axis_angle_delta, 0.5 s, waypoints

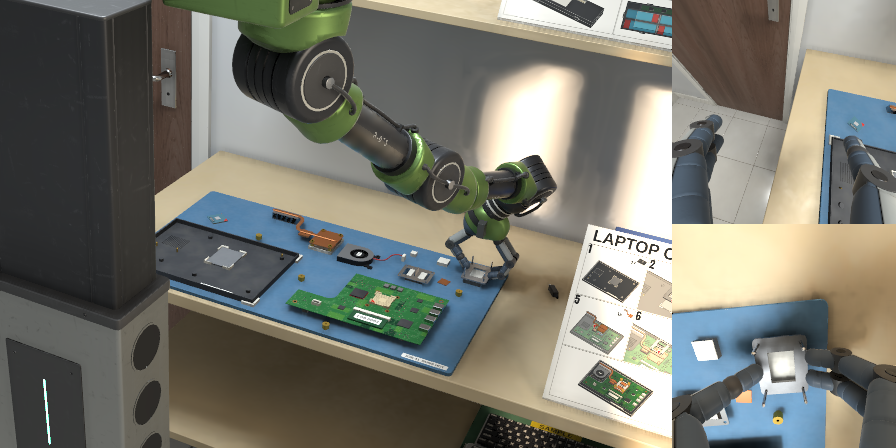R 664 -379 872, 0 -1 -100, 0 -100 1, 40, tips 0 -29 129, 12 28 131, -12 28 131. L 463 369 1028, 71 15 -68, 18 -98 -3, 126, tips 0 75 145, 12 -74 147, -12 -74 147. Base. Camera -997 -737 1854, 82 33 -47, 41 -91 7

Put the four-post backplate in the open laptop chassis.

right position: -0.1 0.5 7.5; rotation: -0.05 -1.00 -0.02 0.9; gripper: 2.4; thumb: 0.0 0.5 -0.2; index: 0.0 -0.4 -0.1; middle: 0.0 -0.4 -0.1
left position: 0.0 0.0 7.5
base: 0.0 0.0 0.0
